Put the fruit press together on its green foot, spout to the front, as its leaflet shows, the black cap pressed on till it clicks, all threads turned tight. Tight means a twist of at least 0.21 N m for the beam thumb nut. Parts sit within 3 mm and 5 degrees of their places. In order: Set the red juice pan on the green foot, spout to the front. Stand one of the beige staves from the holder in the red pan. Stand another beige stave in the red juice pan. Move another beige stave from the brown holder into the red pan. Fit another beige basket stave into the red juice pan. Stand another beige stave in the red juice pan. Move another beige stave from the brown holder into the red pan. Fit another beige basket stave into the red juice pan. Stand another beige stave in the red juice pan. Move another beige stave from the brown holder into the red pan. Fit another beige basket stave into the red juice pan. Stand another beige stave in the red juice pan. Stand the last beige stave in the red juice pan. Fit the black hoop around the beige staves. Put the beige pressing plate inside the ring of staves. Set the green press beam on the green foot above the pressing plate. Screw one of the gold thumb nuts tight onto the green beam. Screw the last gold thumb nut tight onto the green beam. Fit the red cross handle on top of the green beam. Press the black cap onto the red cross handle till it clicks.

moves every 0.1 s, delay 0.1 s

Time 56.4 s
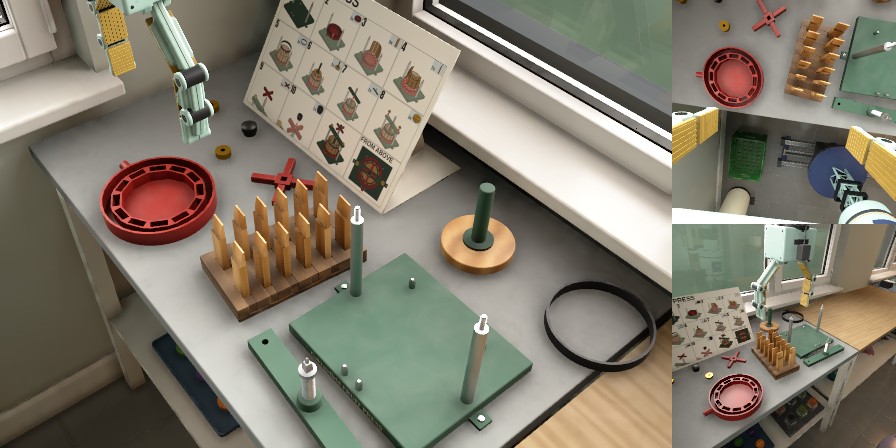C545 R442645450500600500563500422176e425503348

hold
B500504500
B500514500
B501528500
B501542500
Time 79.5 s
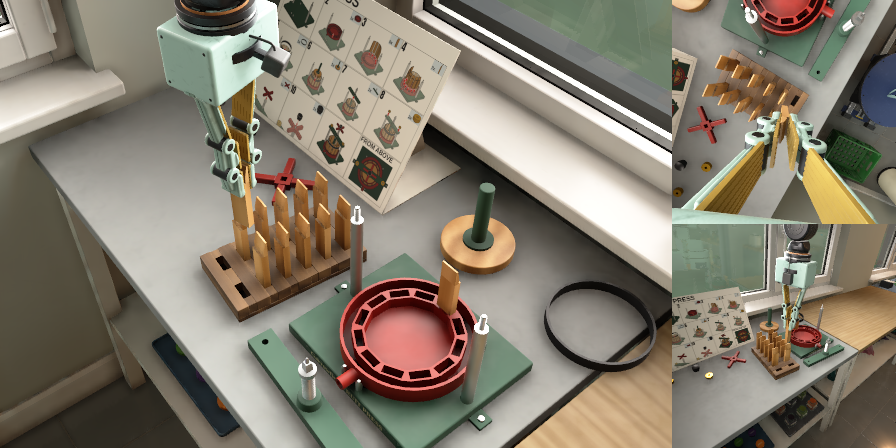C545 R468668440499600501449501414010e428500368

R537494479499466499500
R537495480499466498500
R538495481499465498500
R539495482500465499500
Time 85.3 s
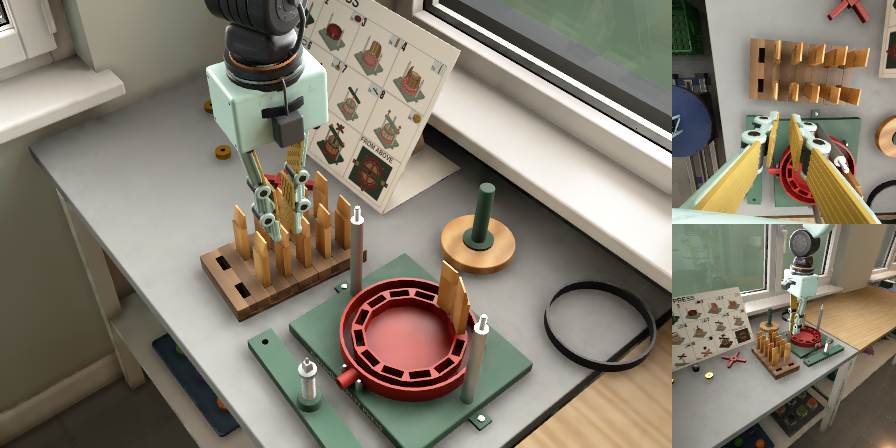C545 R478683435502600499587499550017e436507373

R486517509
R495510503501499502500
hold
hold
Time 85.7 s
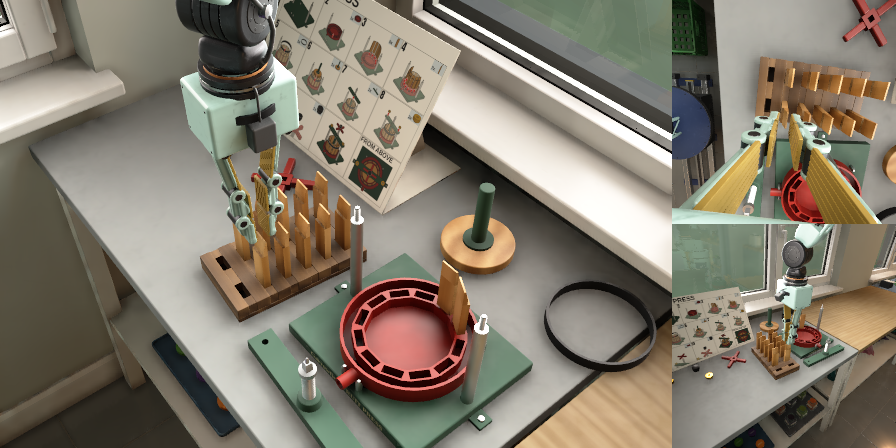C545 R470689440501600499584500554017e434510379

hold
R500514500
R500527500
R501533501
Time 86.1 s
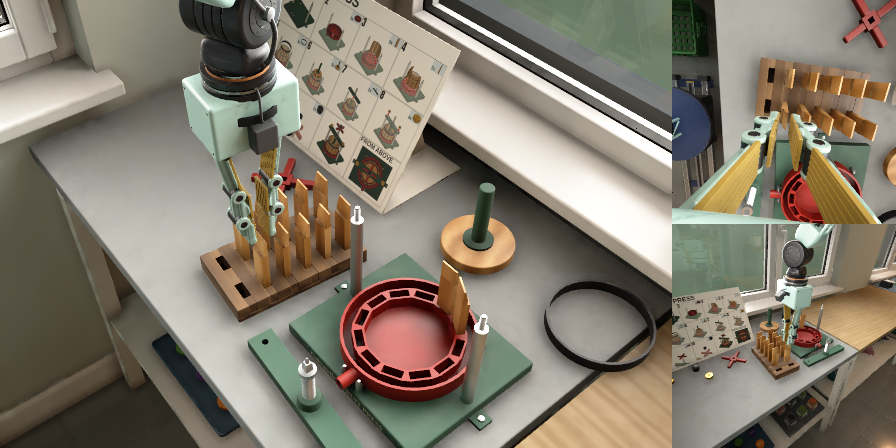C545 R470691440500600500584500554017e435511380

R500527500
R500516500
R500507500501500500483
hold
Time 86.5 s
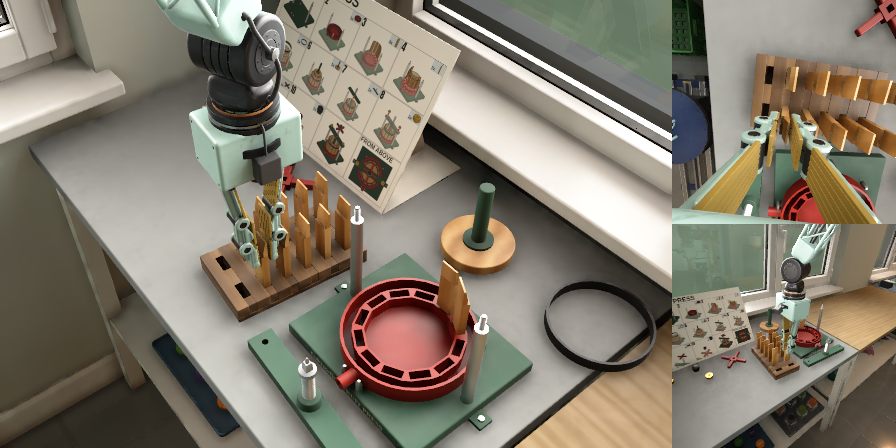C545 R470702440500600499584501554017e439518386

hold
hold
R500498500
R500489500
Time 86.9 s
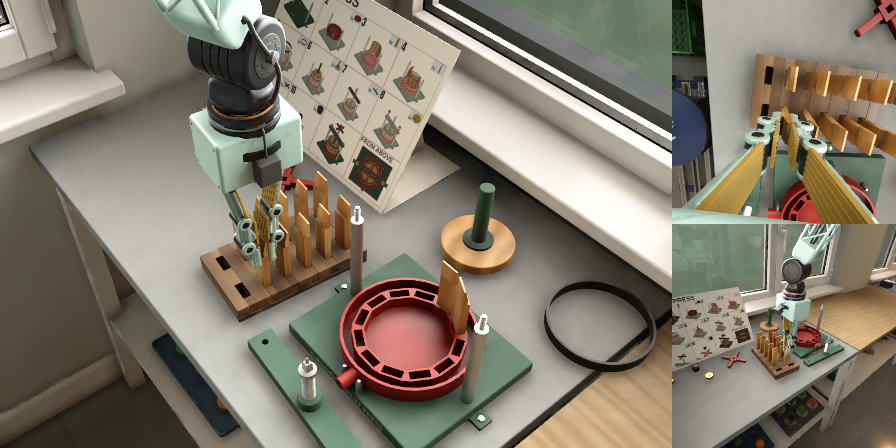C545 R471702440500600500584500554010e439518385

R500480499500501500500
R503476496500504500500
R506480493499508500500
R512486485499517501500
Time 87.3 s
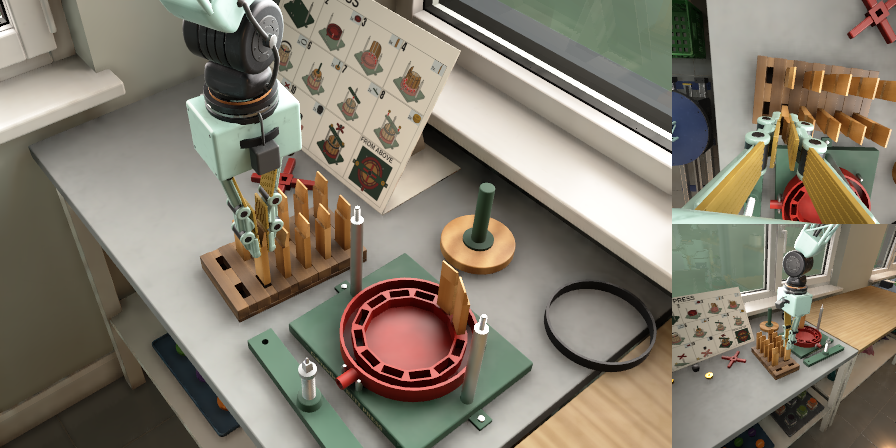C545 R471697440500600501585499553010e437514381

R518489477500526500500
R523493470500532500500
R525495467499536500500
R527496469499538500500
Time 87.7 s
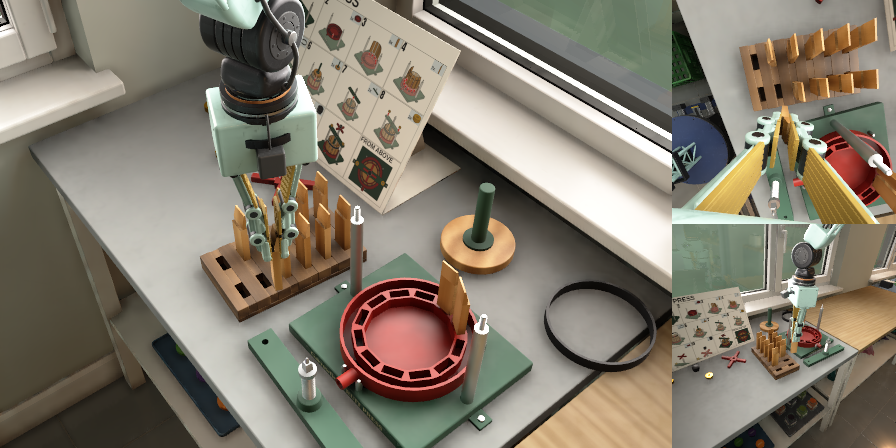C545 R478690430500600501598500519010e440509373

R527497472498538500500
R529498478498538499500
R530498484498539499500
R531497489499539499500
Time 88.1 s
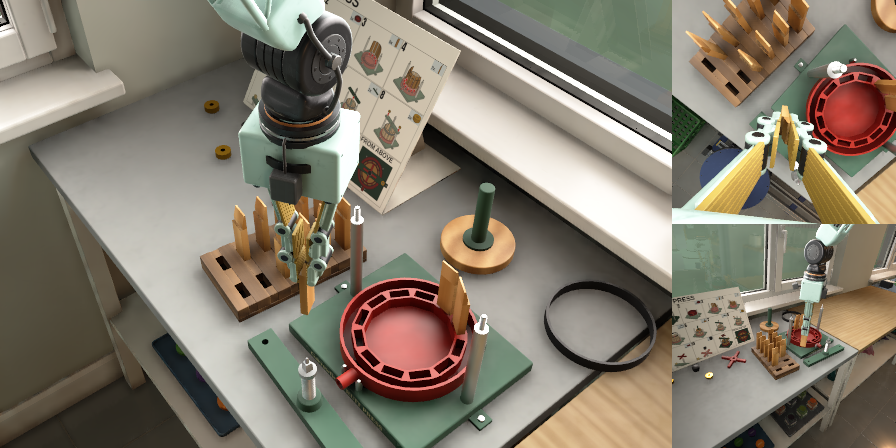C545 R490689419499600501592501462010e448508366

R532498494499538499500
R534498500499538499500
R535498505500538499500
R536497510500538499500
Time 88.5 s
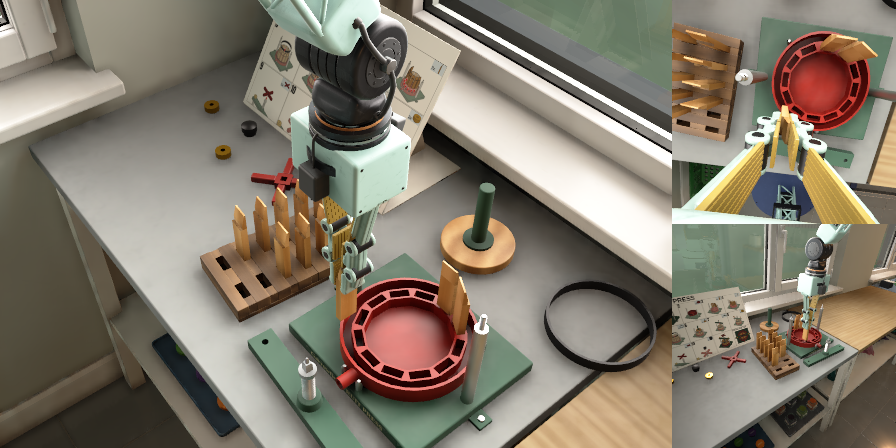C545 R504688416499600500556500417010e455510363

R536498515500539499500
R537499519500538498500
R536500520500536498500
R530504519501531498500
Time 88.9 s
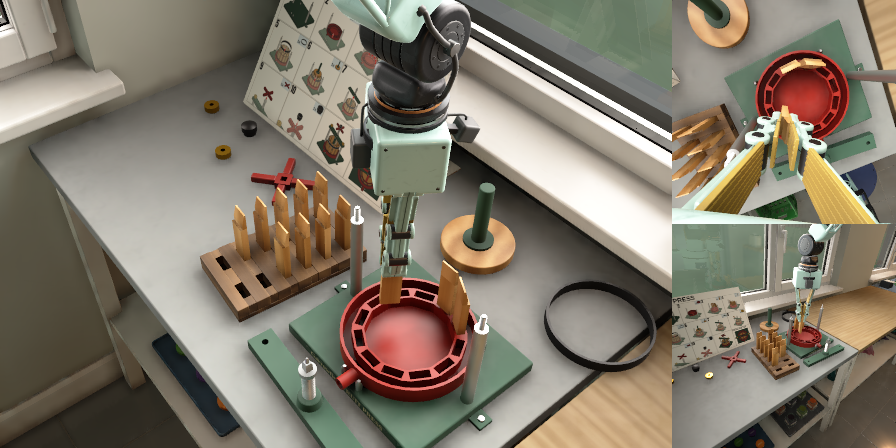C545 R520687422498600499501499400010e463517365

R524508515501525498500
R515512509501516498500
R507514504501508498500
R502510502
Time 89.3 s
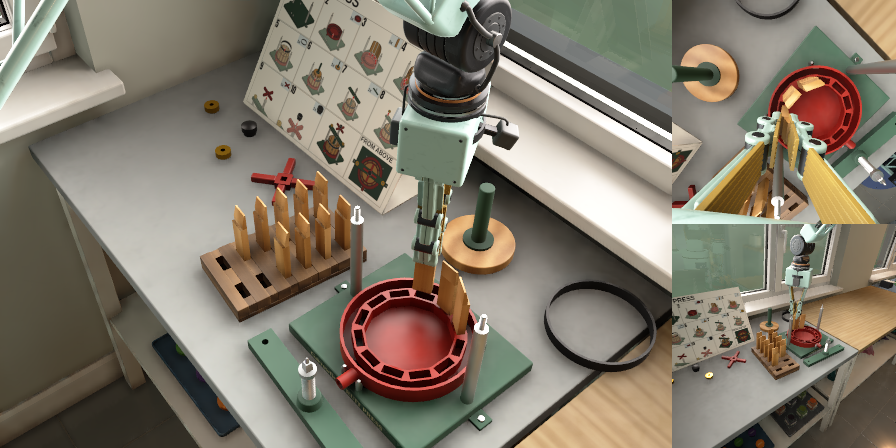C545 R530689428499600499466498406010e469525369

R500503501501500499500
R499500500
hold
R500502500
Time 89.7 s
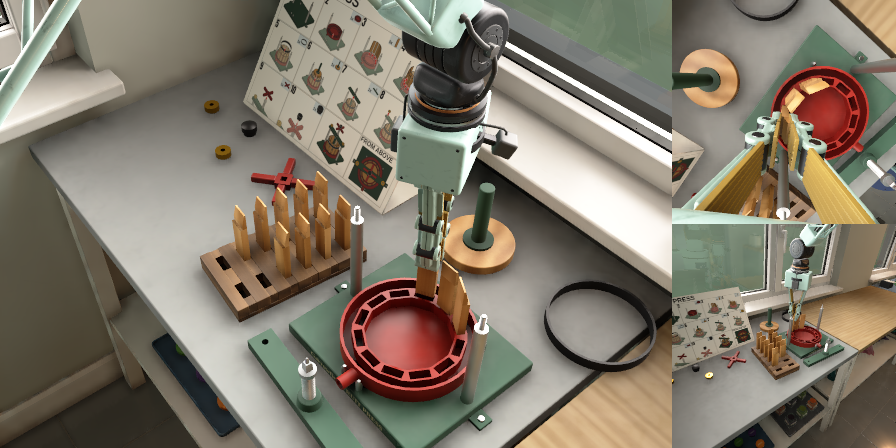C545 R531692429500600500462500407010e470526370

R500507500
R500513500
R500516500
R500515500
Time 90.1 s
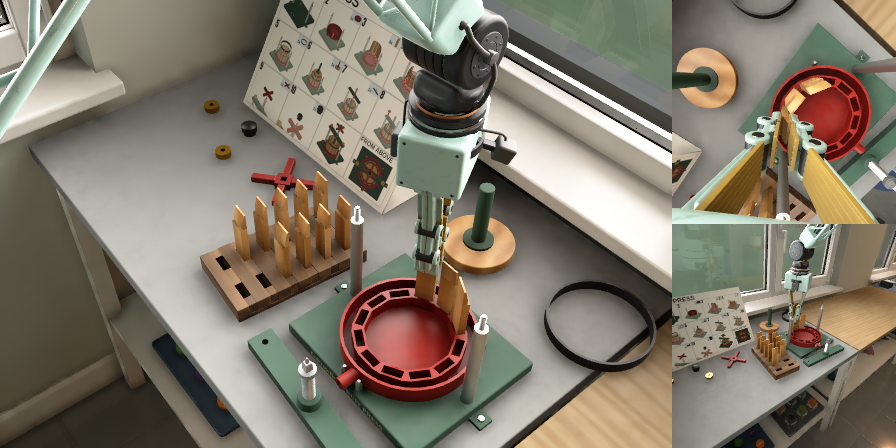C545 R531695429500600500462500407010e471527371

R499508500
R499503500
hold
hold
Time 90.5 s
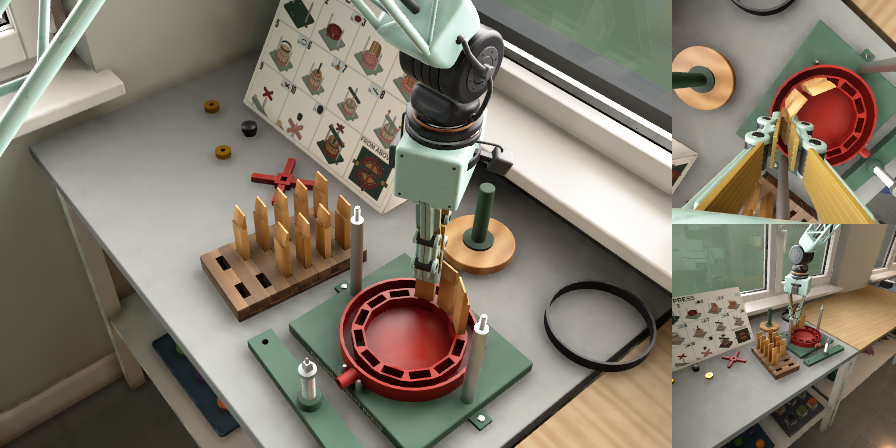C545 R531699429501600500462500407010e471529372

R500500500500500500500
hold
hold
hold
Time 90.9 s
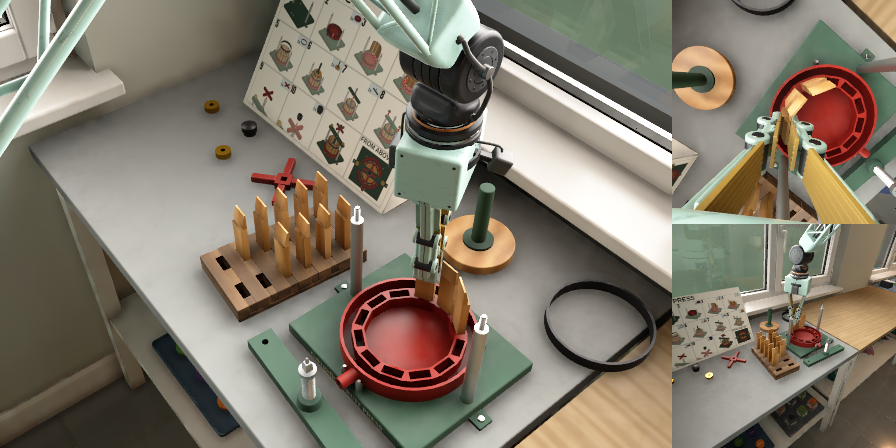C545 R531699429500600500463500407010e471529372

R500500500500500500510
R500500500500500500507
hold
hold
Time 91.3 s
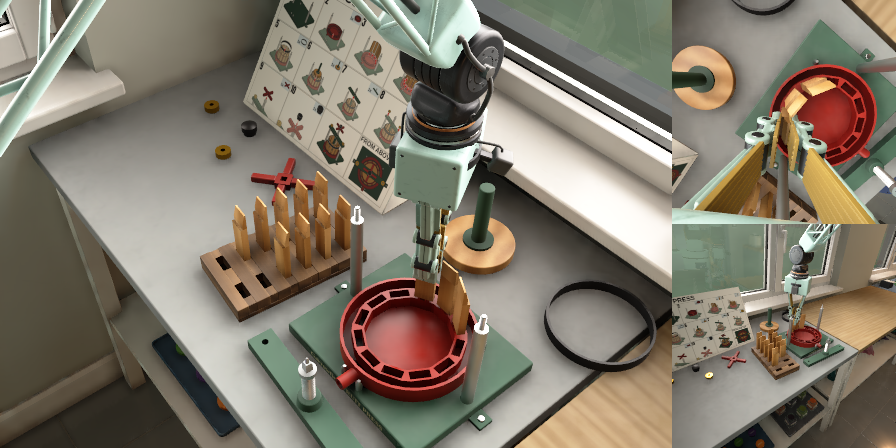C545 R531699429500600500463500407014e471529372

hold
R500493500
R500483500
R500467500
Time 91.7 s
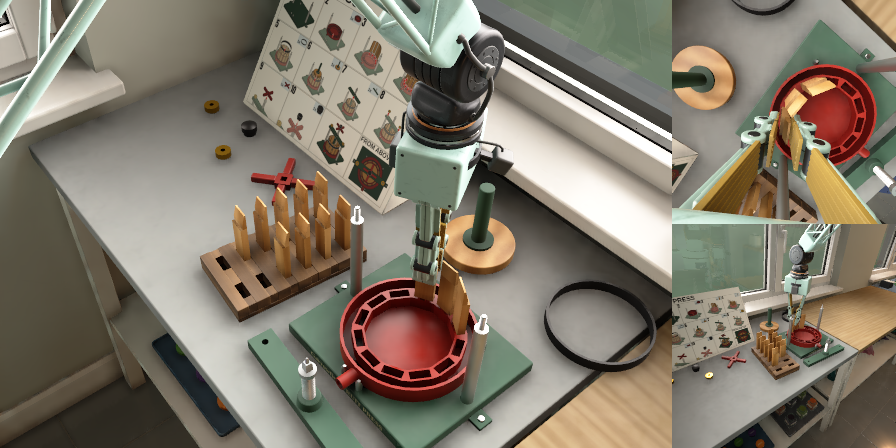C545 R531698429500600500463500407017e471529372

R500454500
R495447501499501501500
R489447504499503501500
R478458509499505501500
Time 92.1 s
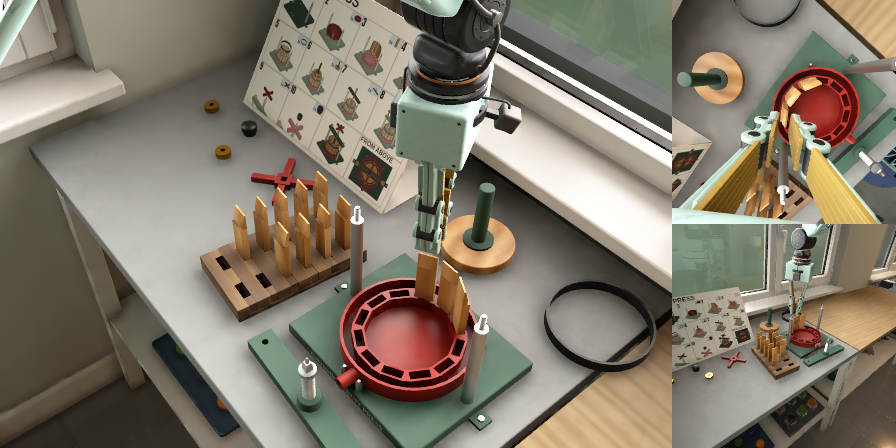C545 R530680429500600500462500408017e465519366

R467471513499508501500
R456487518499511501500
R447498521500514500500
R444506521500514500500
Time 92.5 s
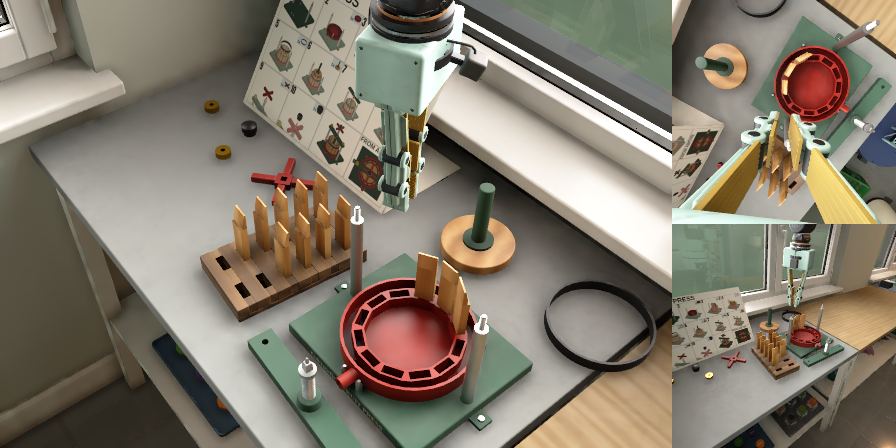C545 R517666434500600500451500413017e453510365

R444509521500514501500
R445514521500514502500
R445518520500514502500
R446521520500514502500
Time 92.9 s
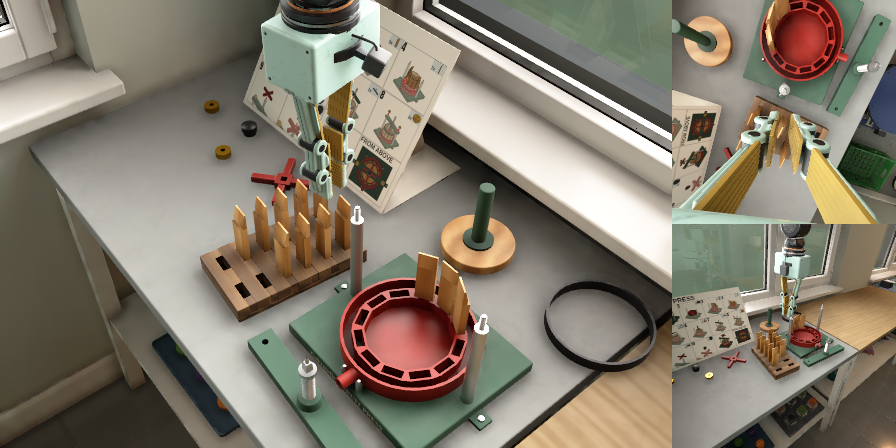C545 R493670443501600500434501425017e441507371

R448524520501513502500
R453526518501512501500
R459528515501510501500
R471525511501507502500
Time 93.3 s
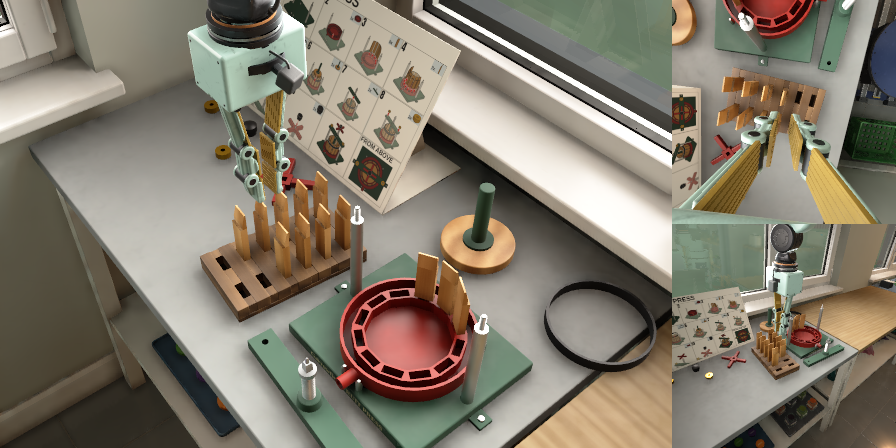C545 R471680451501600499420501440017e431510380

R483522506501504502500
R493514502501502502500
R497506501
hold
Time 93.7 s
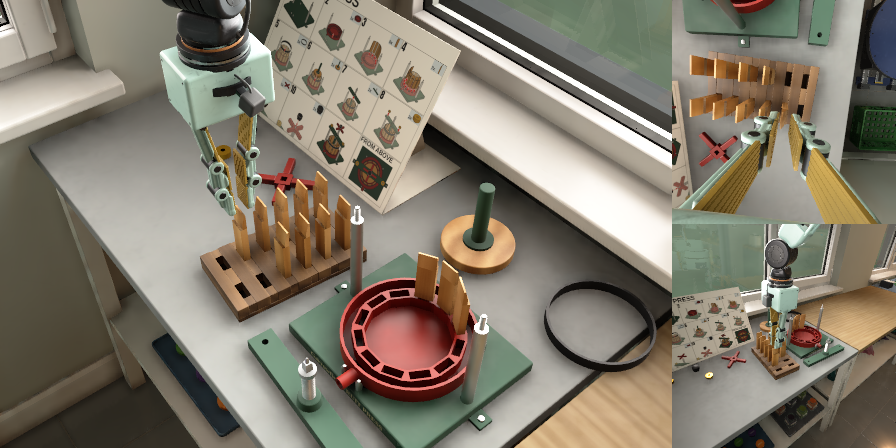C545 R462689454500600499416500446017e429514386

hold
R501513500500500500500
R501527500
R500533500
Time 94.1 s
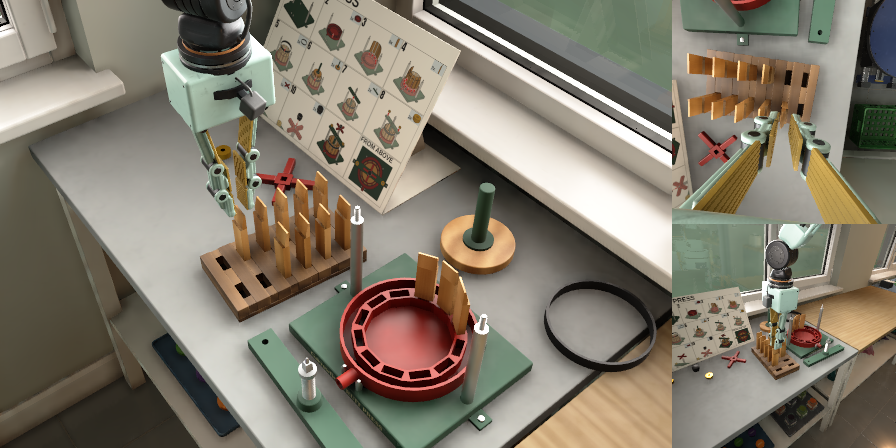C545 R462691454500600500416500446017e429515387

R500527500
R500516500
R500507501501500500483
hold
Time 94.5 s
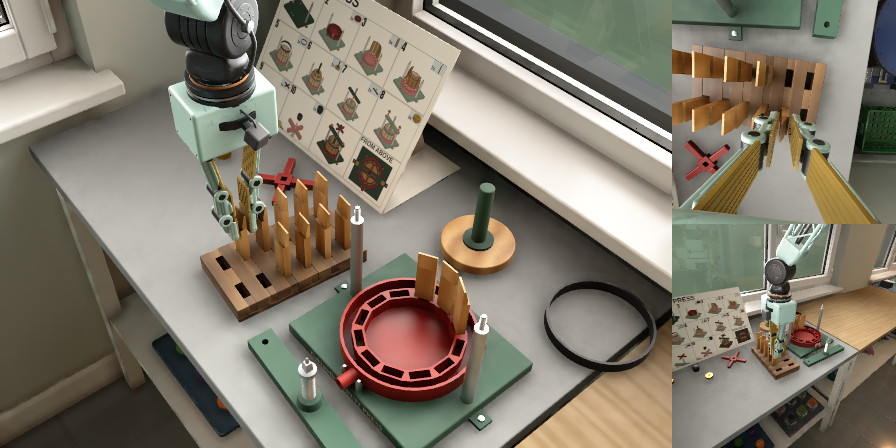C545 R462702454500600500416500446017e432522393

R500500499
hold
R500499500
R500490500
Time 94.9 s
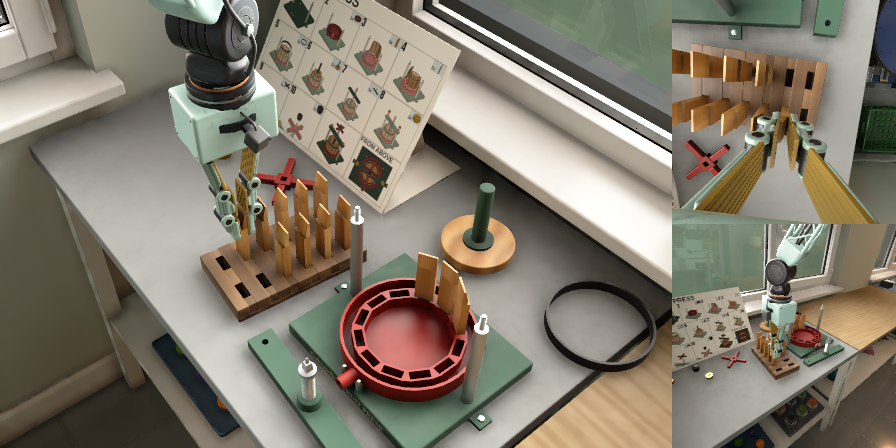C545 R462702454500600500416500446010e432521392

R500480499
R502475495500497500500
R505477490499493500500
R511479480499487500500
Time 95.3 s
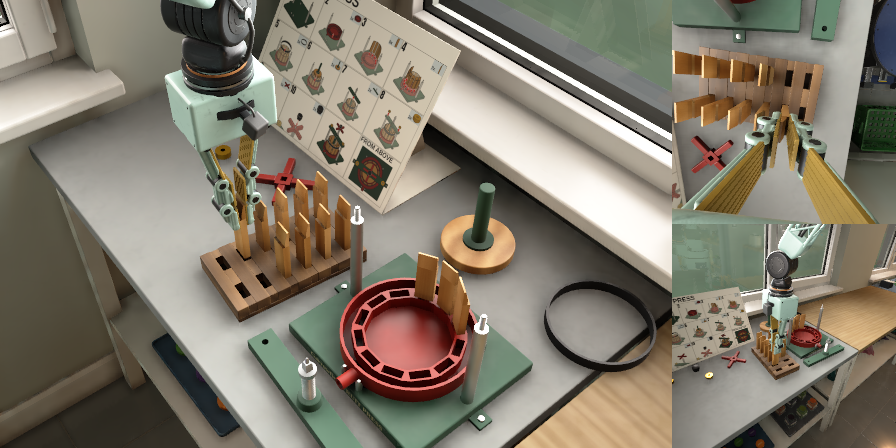C545 R462695453500600501417500445010e431517388

R516479469499480500500
R522479459500474500500
R525479453499469500500
R528481453498468500500
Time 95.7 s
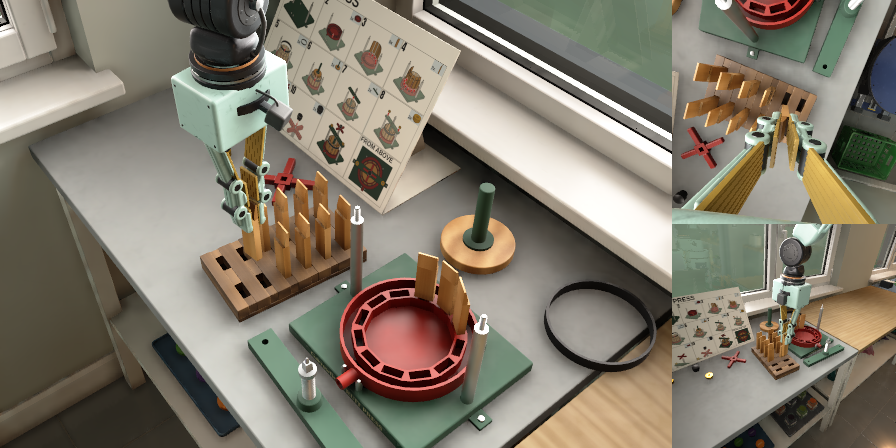C545 R469686441500600501436501423010e433508377

R529484456498468500500
R532486460498468500500
R535487464498468499500
R538489469498467499500
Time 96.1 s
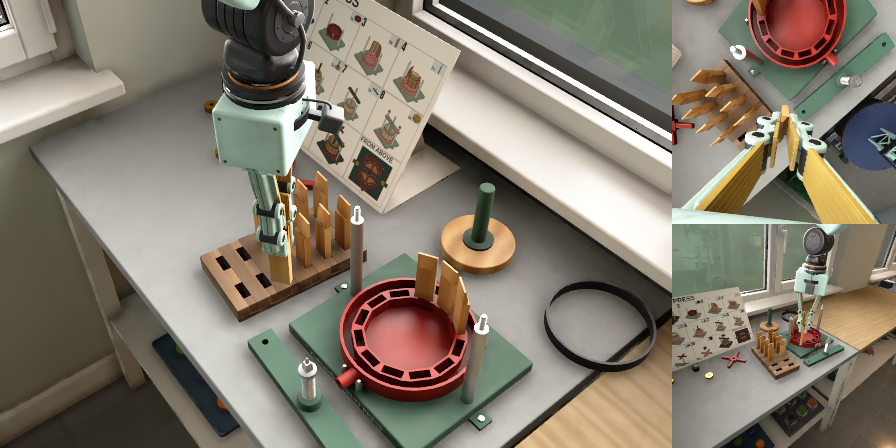C545 R481679422499600502479502402010e439501362

R541491474498467499500
R544492478498467499500
R547494482499467499500
R550496486499467498500
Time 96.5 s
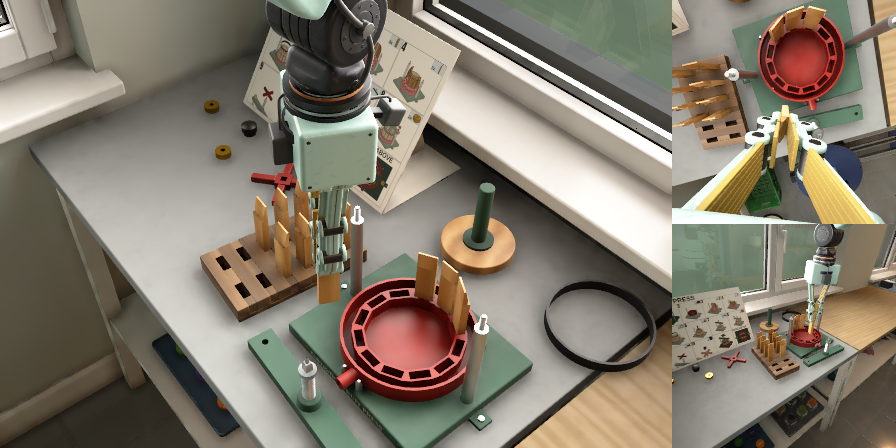C545 R498674410498600501528501404010e447500354

R554498491499467498500
R557501495499466498500
R558508498500467498500
R554518499501470498500
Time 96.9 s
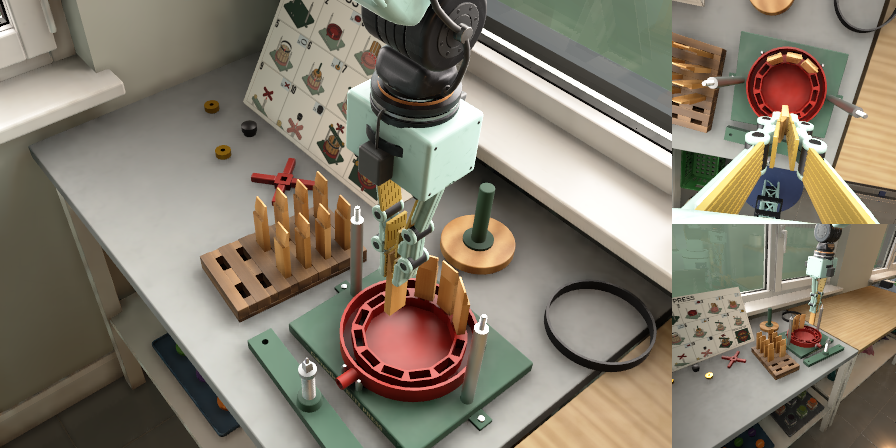C545 R521673406498600500571501430010e459505351

R542529499501477498500
R528537500500484497500
R515537501500491497500
R505530501
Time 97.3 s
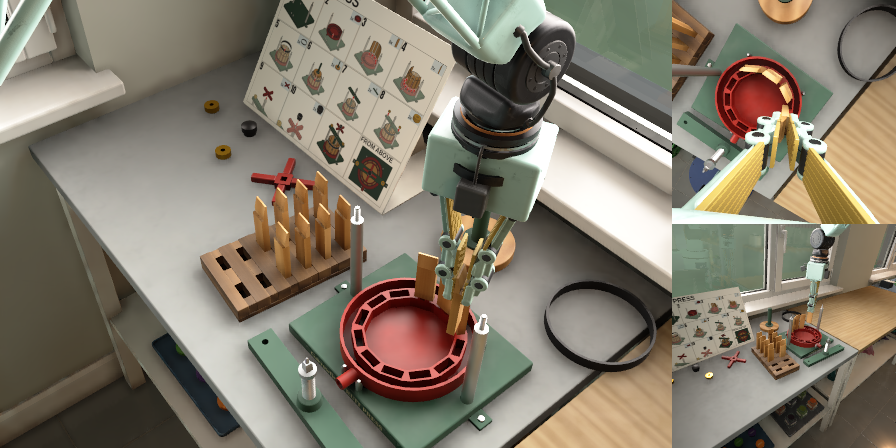C545 R539684405497600500591502459010e473518354

R501518500
R499507501501500498500
hold
hold
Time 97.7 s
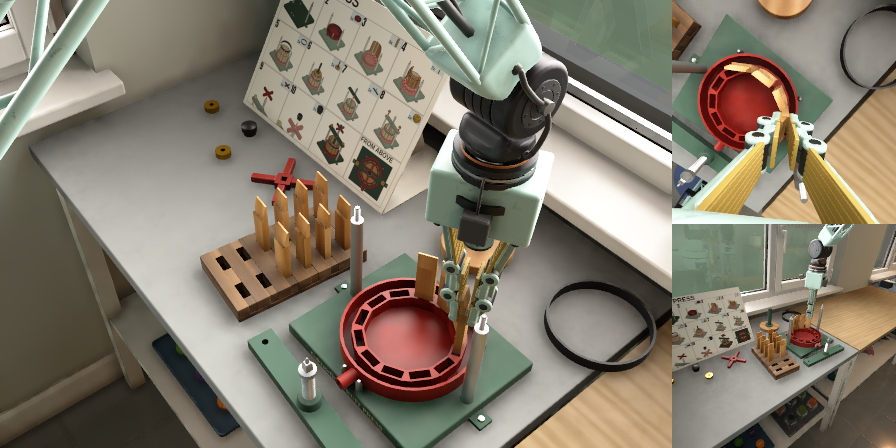C545 R541692405500600500593500462010e476522357

R500501500
R500503500499500501500
R500508500
R500513501
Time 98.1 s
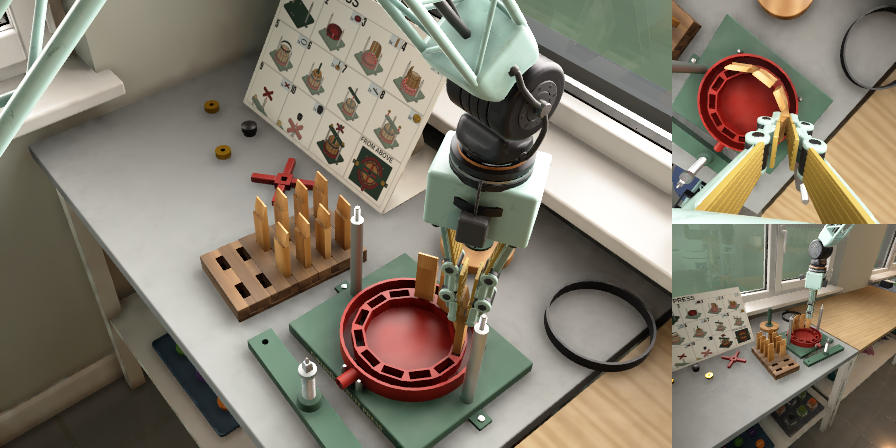C545 R540693405500600500593500463010e476522357

R500515500
R500512500
R500507500
hold
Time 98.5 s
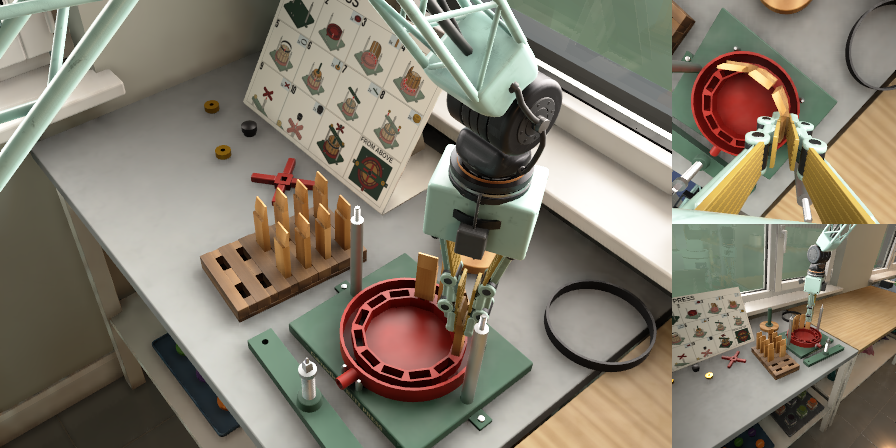C545 R540698405499600499593500463010e479525359

hold
R500500500
hold
hold
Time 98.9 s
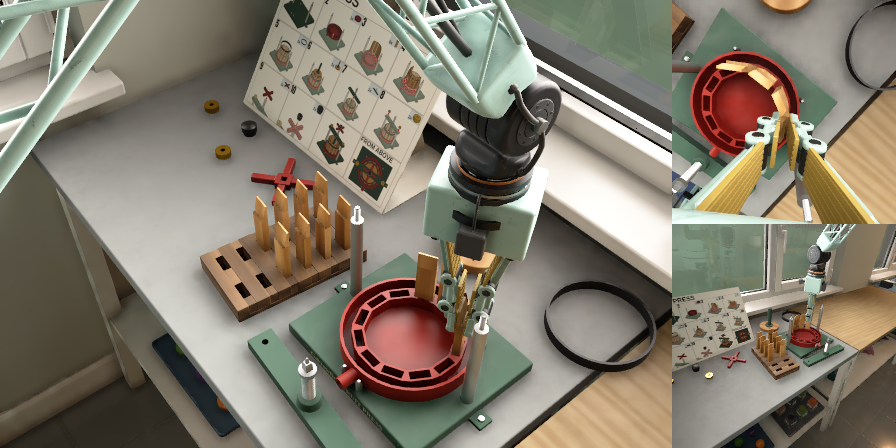C545 R540698405499600499593500462010e479525359

hold
R500500500500500500510
R500500500500500500507
hold
hold
